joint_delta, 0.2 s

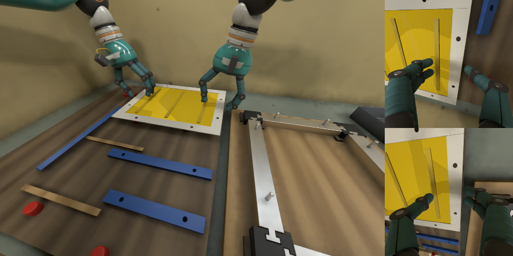R joints 93 25 -91 63 -77 63 -35, 540 12 52, 1 19 -98, -5 -98 -19, 59, tips 0 -39 146, 12 38 147, -12 38 147. L joints 68 54 -59 67 93 -78 -70, 553 273 51, -1 -25 -97, 5 97 -25, 60, tips 0 39 145, 12 -38 146, -12 -38 146. Torso joints 483. Base. Head 12 41. Camera 191 17 246, 74 15 -66, 20 -98 0

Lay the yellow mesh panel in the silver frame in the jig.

R492493497492495492498501t500499500i500501500m500501500 L493492499492495508495501t500500500i500500500m500499500 E500500
